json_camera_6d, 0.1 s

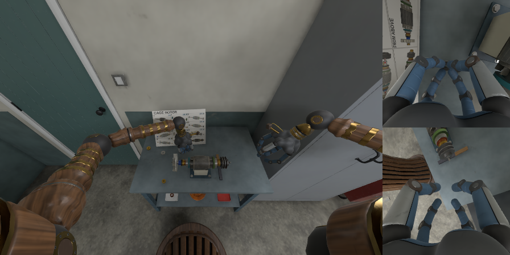R 397 145 700, -42 62 66, 85 3 52, 46, tips 0 -33 179, 32 0 178, 0 33 179, -33 0 179. L -41 167 977, 12 69 71, 86 28 -42, 13, tips 0 16 174, 18 1 175, -1 -16 175, -17 2 175. Base. Head 0 46. Camera 895, 0 -69 -72
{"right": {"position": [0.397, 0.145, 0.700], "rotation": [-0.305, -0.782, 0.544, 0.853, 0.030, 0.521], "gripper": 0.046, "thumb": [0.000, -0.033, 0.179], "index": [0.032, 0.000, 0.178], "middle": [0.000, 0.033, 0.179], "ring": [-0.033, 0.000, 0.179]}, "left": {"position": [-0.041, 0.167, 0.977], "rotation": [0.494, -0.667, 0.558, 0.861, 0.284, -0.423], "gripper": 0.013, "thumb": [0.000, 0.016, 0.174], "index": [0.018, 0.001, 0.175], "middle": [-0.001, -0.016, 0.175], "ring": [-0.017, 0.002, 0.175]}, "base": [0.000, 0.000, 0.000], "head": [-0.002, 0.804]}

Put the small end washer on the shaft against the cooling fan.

{"right": {"position": [0.397, 0.145, 0.700], "rotation": [-0.305, -0.781, 0.545, 0.854, 0.030, 0.520], "gripper": 0.046, "thumb": [0.000, -0.033, 0.178], "index": [0.032, 0.000, 0.178], "middle": [0.000, 0.033, 0.178], "ring": [-0.033, 0.000, 0.178]}, "left": {"position": [-0.044, 0.149, 0.973], "rotation": [0.478, -0.722, 0.500, 0.831, 0.187, -0.524], "gripper": 0.000, "thumb": [0.000, 0.004, 0.167], "index": [-0.006, 0.000, 0.160], "middle": [0.000, 0.004, 0.161], "ring": [0.006, 0.000, 0.160]}, "base": [0.000, 0.000, 0.000], "head": [-0.004, 0.807]}
